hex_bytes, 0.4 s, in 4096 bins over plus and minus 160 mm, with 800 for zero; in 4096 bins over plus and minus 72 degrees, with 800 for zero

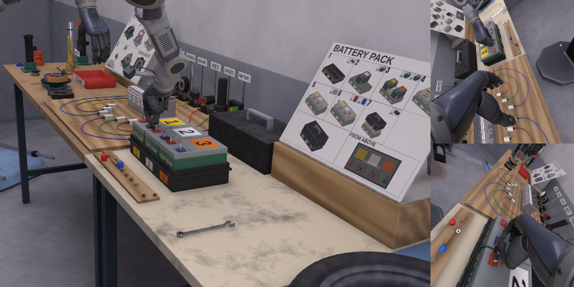R -156 427 1380, 0 100 0, -40 1 92, 0, tips 17 35 106, 19 56 108, 7 45 65, -10 41 58, -22 41 52. L -394 283 1646, -19 97 18, -69 -26 67, 85, tips 15 3 124, 21 -97 125, 4 -97 125, -12 -98 122, -27 -94 107. Base. Camera 534, 2 32 95, 100 -6 0

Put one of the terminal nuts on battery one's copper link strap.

7F57F17F4800807B39FFD8008008008008008008008008008008008008008008007FF8038028008008001CB800800800800800800800800800800800800800800800800800800
